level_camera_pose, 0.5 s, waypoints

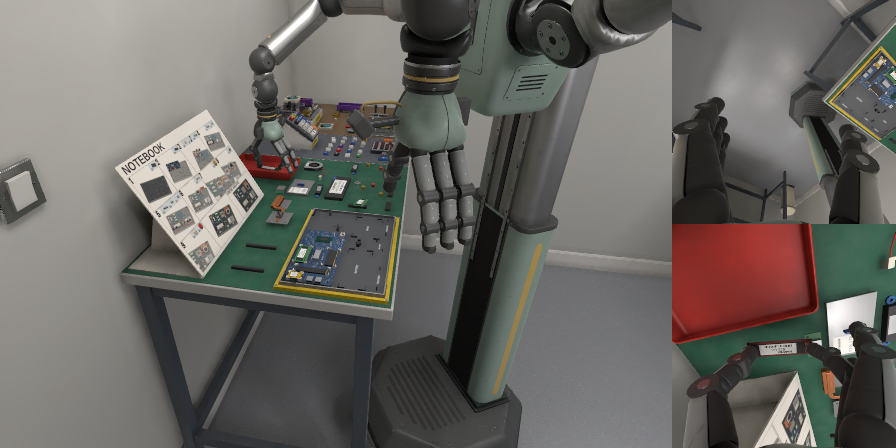R -210 548 1272, -1 100 0, 94 1 -35, 58, tips 0 -40 145, 23 79 145, 0 35 146, -23 82 144. L 102 260 471, 0 100 0, -34 0 94, 126, tips 0 76 145, 23 -74 147, 0 -74 147, -23 -74 147. Base. Camera 620, 0 52 85, 100 0 0
R448637568499600500594501465058t500500500i500500500m500500500r500500500 L526565368500600500466500594126t500500500i500500500m500500500r500500500 B500500500

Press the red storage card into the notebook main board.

R471637525500600500595500469043t500507499m500490498r500501500
